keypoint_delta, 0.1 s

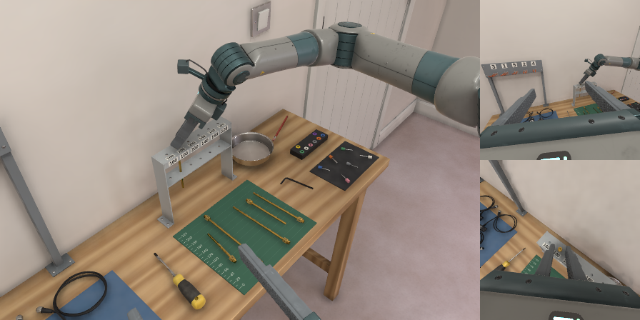R -156 621 808, -53 84 12, 22 0 98, 28. L -53 407 254, -51 12 85, 84 -11 53, 128. Camera 872, -1 65 76, 100 1 0

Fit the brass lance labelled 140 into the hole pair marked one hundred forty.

R494510502500499500500499500 L501500500499500500499500500
